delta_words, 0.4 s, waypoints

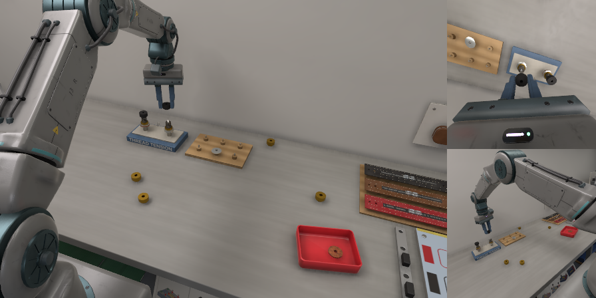R -165 473 889, 1 100 -1, -100 0 -5, 24. Base. Camera 1435, 2 58 81, 100 -3 0

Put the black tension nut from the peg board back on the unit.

R right 1 down 7 tipaway 0 close 5 B500500500
